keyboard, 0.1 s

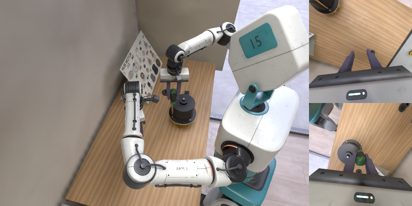R 64 805 746, 0 100 -1, -100 0 0, 33. L -102 826 564, 0 100 0, 26 0 -96, 50. Base. Camera 1052, -3 75 66, 100 4 0

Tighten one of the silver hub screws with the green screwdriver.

R> q6 x33
